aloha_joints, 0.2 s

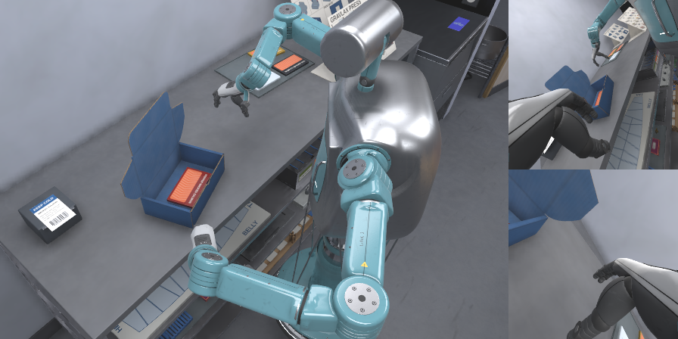R joints 99 50 -100 130 51 -100 96, 440 -246 122, -7 -20 -98, 93 -36 1, 96, tips 15 -11 123, 21 104 124, 4 106 125. L joints 58 90 -56 105 135 -59 -68, 407 352 163, 11 -23 -97, -35 90 -25, 45, tips 15 -16 125, 21 -77 125, 5 -77 125. Torso joints 327. Base. Camera 243 881 1040, 7 -68 -73, -99 -12 2
[1.021, 1.571, -0.976, 1.838, 2.364, -1.026, -1.194, 0.47, 0.015, -0.016, 0.125, 0.021, -0.077, 0.125, 0.005, -0.077, 0.125, 1.732, 0.865, -1.747, 2.270, 0.898, -1.754, 1.683, 1.00, 0.015, -0.011, 0.123, 0.021, 0.104, 0.124, 0.004, 0.106, 0.125, 0.327, 0.000, 0.000, 0.000]

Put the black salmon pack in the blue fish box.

[1.019, 1.570, -0.979, 1.839, 2.363, -1.023, -1.196, 0.47, 0.014, -0.017, 0.124, 0.021, -0.077, 0.125, 0.005, -0.077, 0.125, 1.730, 1.040, -1.754, 2.281, 0.857, -1.693, 1.593, 1.00, 0.015, -0.011, 0.123, 0.021, 0.104, 0.124, 0.004, 0.106, 0.125, 0.329, 0.000, 0.000, 0.000]
